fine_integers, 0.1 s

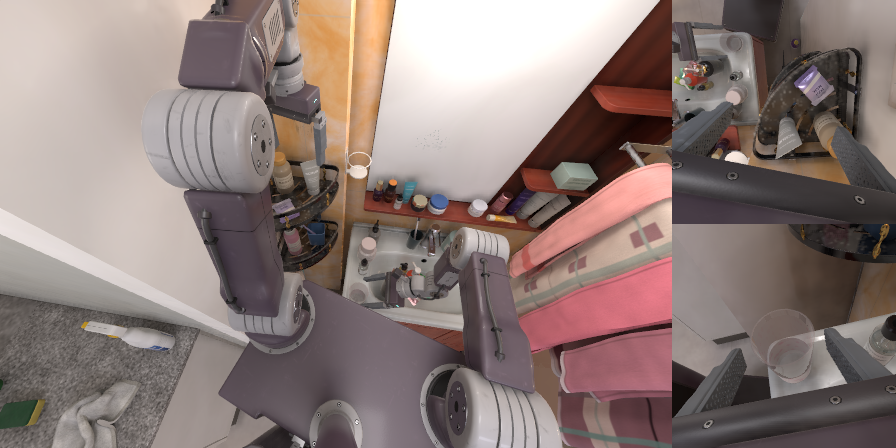R 304 51 925, -21 71 -67, 96 28 0, 88. L 362 300 1445, 0 0 -100, 0 100 0, 110. Camera 5 31 1819, 49 23 -84, 43 -90 0
30415,5056,92509,-14382,-19152,-6361,8800,36218,29987,144528,-6,-31399,9,11000

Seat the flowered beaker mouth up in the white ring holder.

30010,6656,90435,-14416,-19158,-6393,8800,36229,30025,144511,-7,-31409,11,11000
